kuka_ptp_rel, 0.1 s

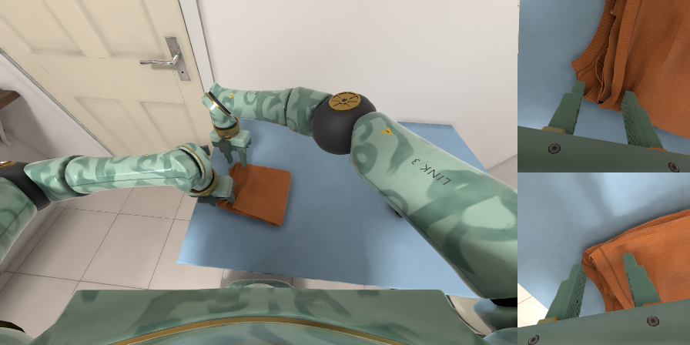R joints 94 -16 -109 44 -109 99 -130, 516 73 45, -10 -10 -99, -35 -93 13, 42. L joints 71 40 -84 129 87 -101 112, 381 104 42, 16 -15 -98, -13 -98 13, 42. Torso joints 285. Base. Head 0 56. Camera 159 0 508, 56 0 -83, 0 -100 0

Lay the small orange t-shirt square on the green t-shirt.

R: PTP_REL {A1 -0.46, A2 -0.94, A3 -0.83, A4 -1.27, A5 -0.30, A6 0.38, A7 -0.37}
L: PTP_REL {A1 -1.20, A2 0.78, A3 0.71, A4 -0.44, A5 -0.78, A6 2.15, A7 -2.15}
